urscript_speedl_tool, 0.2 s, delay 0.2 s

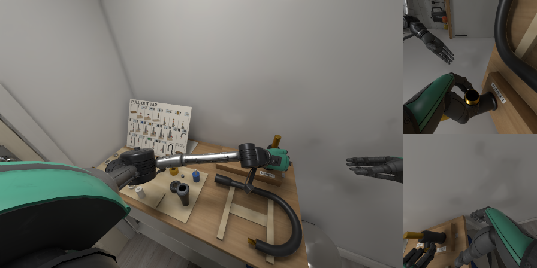R 483 369 291, -77 50 40, 61 40 69, 96, tips 15 -12 123, 21 106 124, 4 106 125, -13 107 122, -28 104 102. L 272 434 381, 27 64 72, -93 0 36, 33, tips 16 -24 124, 25 -72 125, 5 -73 126, -11 -42 56, -22 -42 51. Base. Head 32 31. Camera 1340, -3 59 81, 100 5 0

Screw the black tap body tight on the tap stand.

speedl(in_tool([0.000, 0.000, 0.000, 0.00, 0.00, 0.00]), a=5) # right
rq_move(0) # right
set_thumb([0.000, 0.000, 0.000]) # right
set_index([0.000, 0.000, 0.000]) # right
set_middle([0.000, 0.000, 0.000]) # right
set_ring([0.000, 0.000, 0.000]) # right
set_little([0.000, 0.000, 0.000]) # right
speedl(in_tool([-0.003, 0.014, 0.003, 0.21, 0.00, 0.16]), a=5) # left
rq_move(205) # left
set_thumb([0.000, 0.000, 0.000]) # left
set_index([0.000, 0.000, 0.000]) # left
set_middle([0.000, 0.000, 0.000]) # left
set_ring([0.000, 0.000, 0.000]) # left
set_little([0.000, 0.000, 0.000]) # left
set_base([0.000, 0.000, 0.00])
set_head([0.00, 0.00])
